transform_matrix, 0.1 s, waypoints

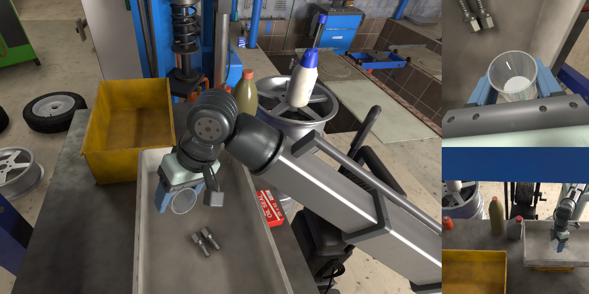R 797 -335 248, 32 -3 -95, 88 39 29, 56. Camera 788 -35 679, -18 -70 -69, -98 20 5
matrix: -0.359 0.876 0.321 0.797 0.921 0.389 -0.030 -0.335 -0.151 0.285 -0.947 0.248; gripper: 0.056

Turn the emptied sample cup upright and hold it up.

matrix: -0.157 0.927 0.341 0.798 0.960 0.062 0.273 -0.327 0.232 0.370 -0.900 0.266; gripper: 0.050
